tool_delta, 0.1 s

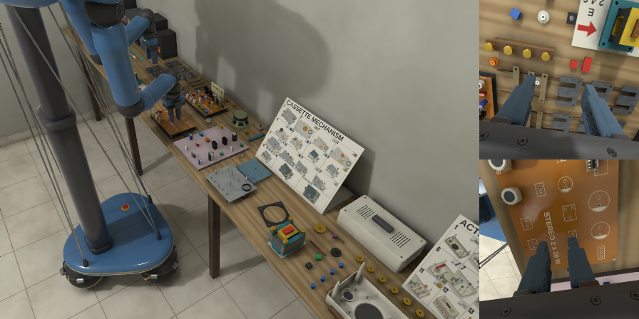R -266 1013 1460, 0 100 1, 81 0 59, 25. L -425 887 1815, 0 100 0, -57 0 82, 60. Base. Camera 1068, 3 65 76, 100 -4 0

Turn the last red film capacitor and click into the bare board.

R443504501500499500500 L500501500 B500500500
